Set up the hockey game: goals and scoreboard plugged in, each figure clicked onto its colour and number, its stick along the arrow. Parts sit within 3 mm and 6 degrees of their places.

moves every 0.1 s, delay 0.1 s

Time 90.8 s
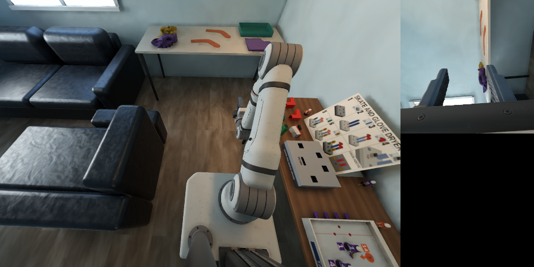C558 R556645404505501600500600499052e555552350 E503558

B542539482
B538538482
B534538481
R500499499 B528538481
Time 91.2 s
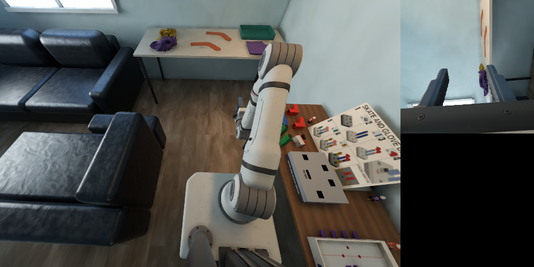C558 R556645404505501600500600499052e555552349 E503558

B522537481
B516537481
B509537481
B503537479
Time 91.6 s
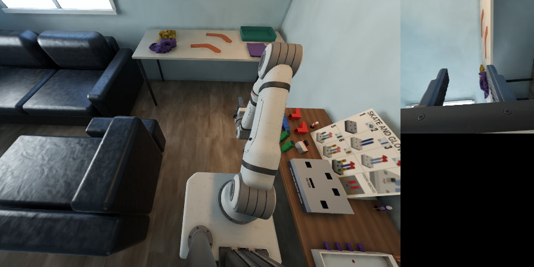C558 R556645404505501600500600499052e555552347 E503558

B501537477
B501536477
B503536470
R501500500 B504535458
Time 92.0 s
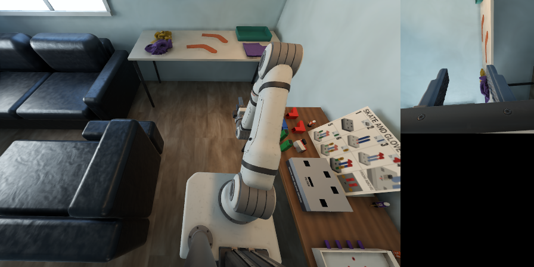C558 R556645404505501600500600499052e555552347 E503558

B505535444
B505534430
R501500500 B506533419
B507532409
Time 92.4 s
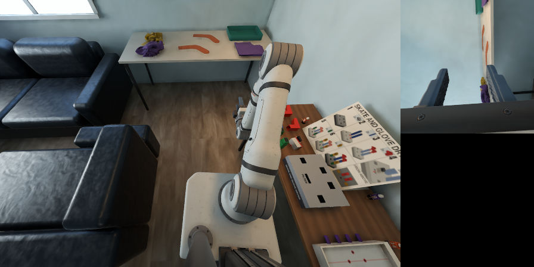C558 R557645404505500600500600500052e557552347 E503558

R501500500 B508531399
R501500500 B508529388
R501500500 B508527378
R501500500 B508525371
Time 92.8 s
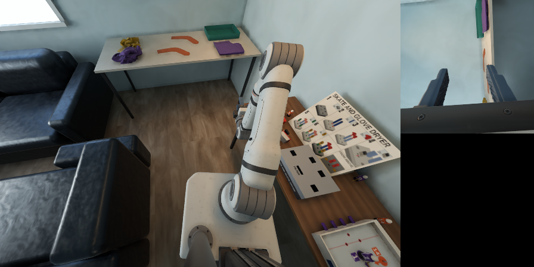C558 R557645404505500600500600500052e558552347 E503558

R501500500 B509522364
B509520359
B509517355
B510513354
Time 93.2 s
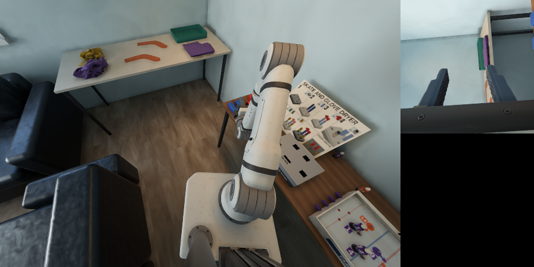C558 R557645404505500600500600500052e559552347 E503558

R502500500 B511510357
B512507359
B513503362
B513500367
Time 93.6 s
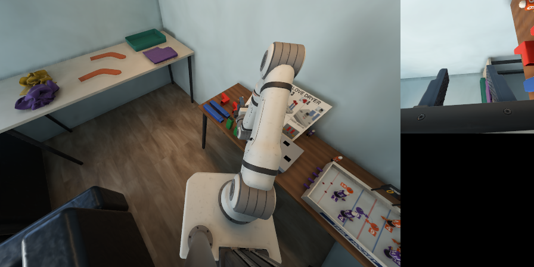C558 R558645404505500600500600500052e560552347 E503558

B512499372
B513494383
R500501501 B513491393
B512490398
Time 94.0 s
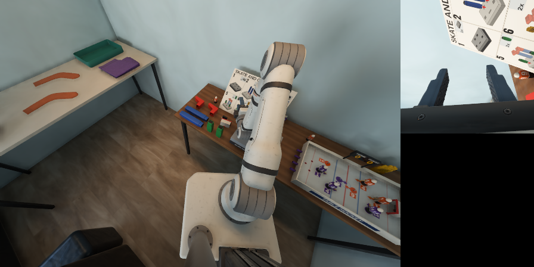C558 R558645404505501600500600499052e559552346 E503558

B512487410
R500500500 B512484427
B508484440
R497499499 B506482453
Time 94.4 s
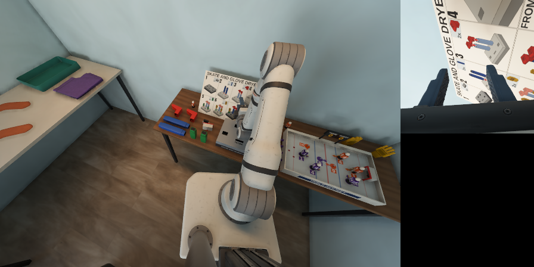C558 R557645404505501600500600499052e557552346 E503558

B504479471
R500501501 B502478478
B500477482
B498476488
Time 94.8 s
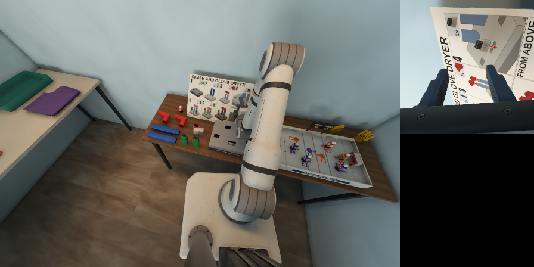C558 R557645404505500600500600500052e556552347 E503558

R500500500
hold
hold
hold
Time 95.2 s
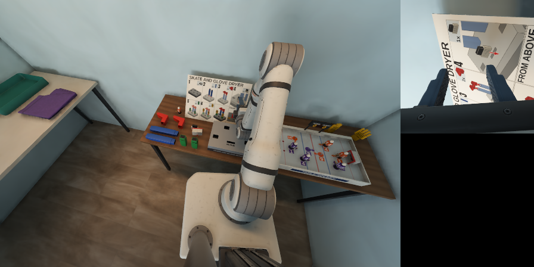C558 R557645404505500600500600500052e556552347 E503558

B500500501 E496500
E478500
R499501501 E447500
R500500499 E412500
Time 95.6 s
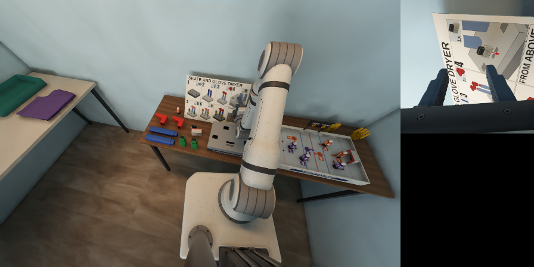C558 R550645406501501600500600499052e551552349 E500558

E383500
E366500
E365500
E381500
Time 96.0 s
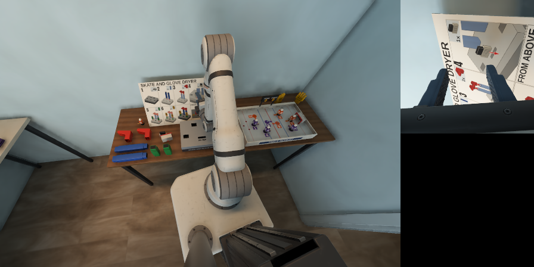C558 R465645411455501589500600499052e492552361 E473558

R500499500 E410500
hold
hold
hold
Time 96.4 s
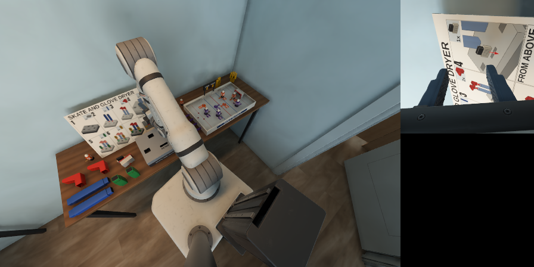C558 R401645387425500566500600500052e445552351 E451558

hold
hold
hold
hold
R497499492499498498500
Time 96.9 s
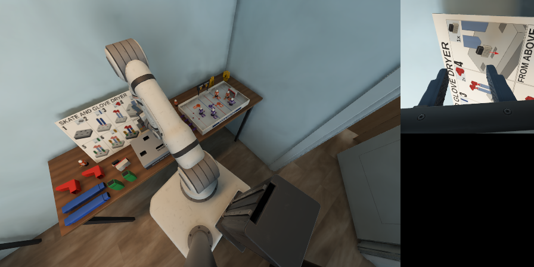C558 R400645386424501565501600499052e444552350 E451558

R493499483499497496538
R489500472499495488500
R487503465499493480500
R487503463499491473500
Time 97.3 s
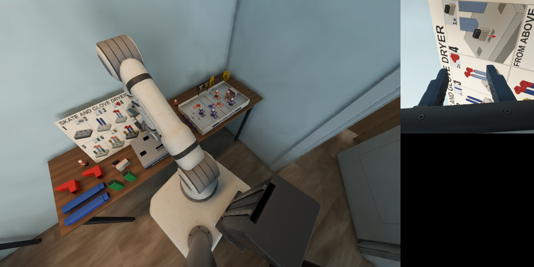C558 R396645376421514560517599499052e443544342 E451558

R488505463500489469500
R488505464502487468500
R489506464502486469500
R490505464502485470500
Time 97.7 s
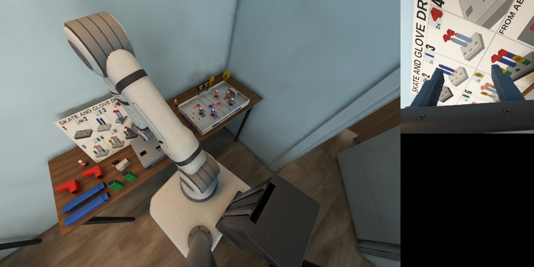C558 R391648361426548547557582507074e448528323 E451558

R490505464501483471500
R491504464500482471500
R491504464500481472500
R492505464499480473500
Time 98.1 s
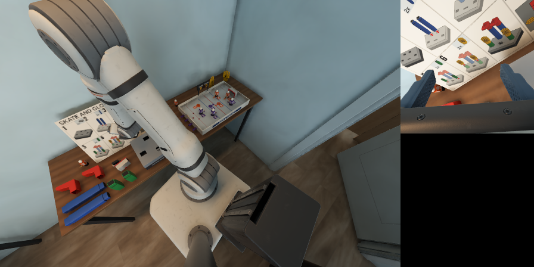C558 R386650344444577529582548530090e453520310 E451558

R493506465498478473500
R493507467498477473500
R494509468498477474500
R495512466495478474500
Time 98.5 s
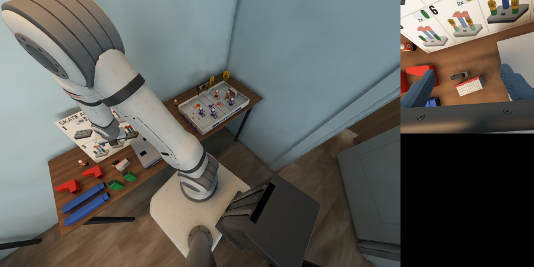C558 R383652332467593515582521553090e451520304 E451558

R495515466493479474500
R495523469493482477500
R495532473494486482500
R497540482496492489500
